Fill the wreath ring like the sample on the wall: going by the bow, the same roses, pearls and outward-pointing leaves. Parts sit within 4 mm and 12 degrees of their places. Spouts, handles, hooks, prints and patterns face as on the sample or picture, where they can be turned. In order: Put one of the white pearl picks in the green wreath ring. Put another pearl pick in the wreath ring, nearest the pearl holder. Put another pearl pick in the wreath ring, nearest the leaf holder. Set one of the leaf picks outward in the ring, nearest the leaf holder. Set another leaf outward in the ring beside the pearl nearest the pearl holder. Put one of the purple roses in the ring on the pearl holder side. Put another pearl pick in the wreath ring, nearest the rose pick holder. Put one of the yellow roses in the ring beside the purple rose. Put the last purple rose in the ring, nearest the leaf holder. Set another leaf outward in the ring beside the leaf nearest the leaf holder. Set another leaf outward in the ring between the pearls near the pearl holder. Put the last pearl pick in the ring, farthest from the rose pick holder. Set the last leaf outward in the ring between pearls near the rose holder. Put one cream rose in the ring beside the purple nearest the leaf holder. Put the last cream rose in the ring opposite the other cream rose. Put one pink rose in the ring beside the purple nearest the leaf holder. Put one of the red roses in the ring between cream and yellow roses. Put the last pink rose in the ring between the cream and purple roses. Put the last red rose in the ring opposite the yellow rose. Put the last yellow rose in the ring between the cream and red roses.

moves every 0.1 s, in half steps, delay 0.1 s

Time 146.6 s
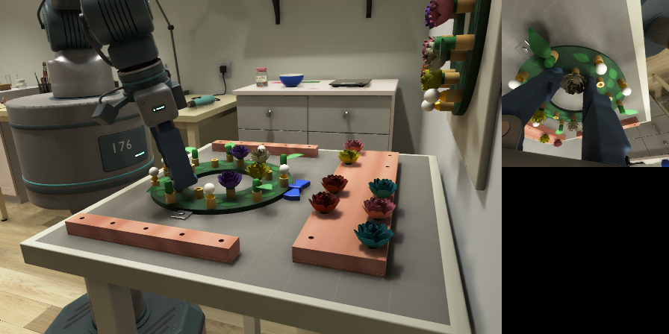C518 R471551395518597519462490592033e428416436

hold
R499496502500500500511
hold
R499498502
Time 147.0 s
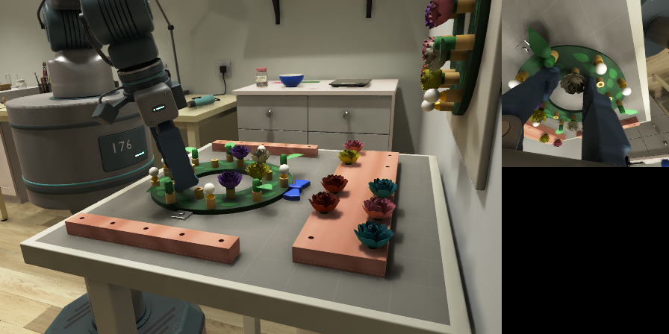C518 R471551395518597519462489592044e428416436

hold
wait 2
R498482506
R498466508
R498452506498500499500
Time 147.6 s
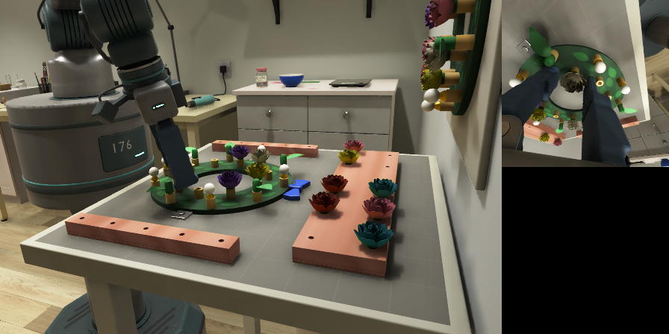C518 R471548396518597519462490592044e427414438

R499452502497500501500
R499468489491498510500
R501486479481498519500
R503498472477498524500
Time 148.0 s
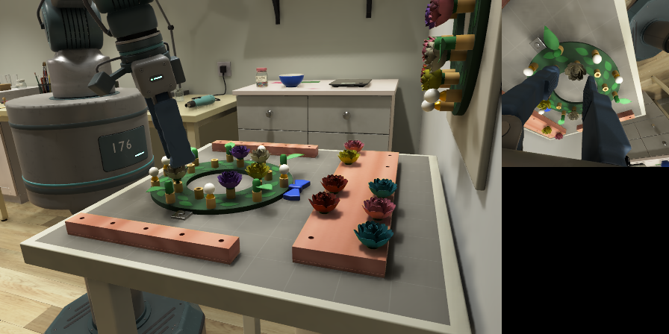C518 R470542394512599512462493592044e427410442

R504498472477498521500
R501500481483500515500
R499500491491500507500
R498502499497500503500
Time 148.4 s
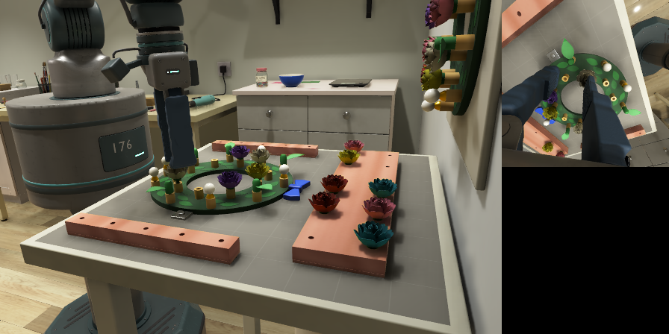C518 R471542389501600500462500592044e431411444

R499506502
R498510504
R499512502
R499510502
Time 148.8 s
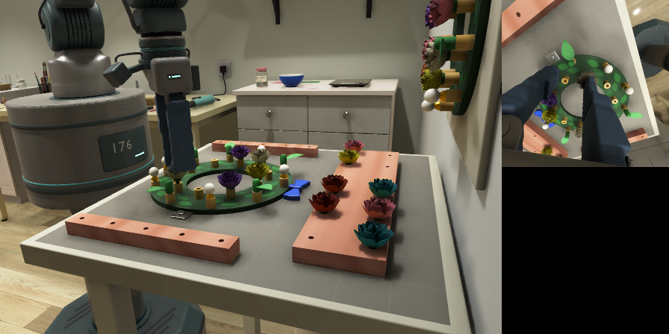C518 R471544389500600500461500592044e432412443

R499514502
R498516504
R498514504
hold
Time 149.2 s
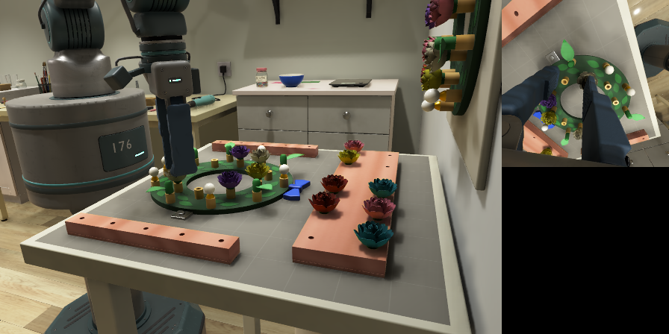C518 R471545389500600500461500592044e432412443

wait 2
R499498502
R501486503
R512472496501504498500
R533464488502510496500
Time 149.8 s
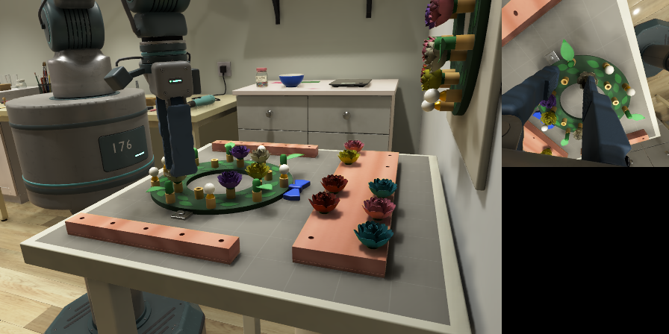C518 R471544389500600500462500592044e432412443

R565474472506520491500
R596488459507530488500
R615496451507534485500
R620498450506536483500
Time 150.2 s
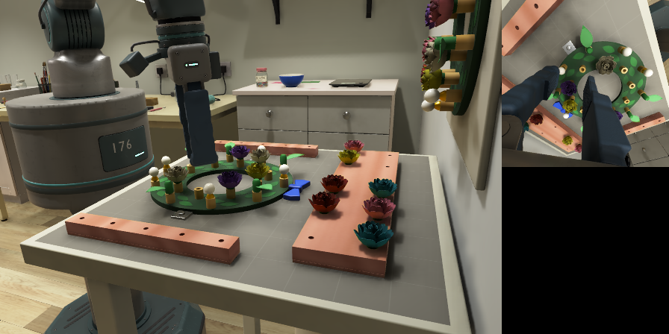C518 R487540382507600504477498597044e438419439

R621498449508538481500
R621496447506538481500
R622496446503538480500
R622496446501538480500
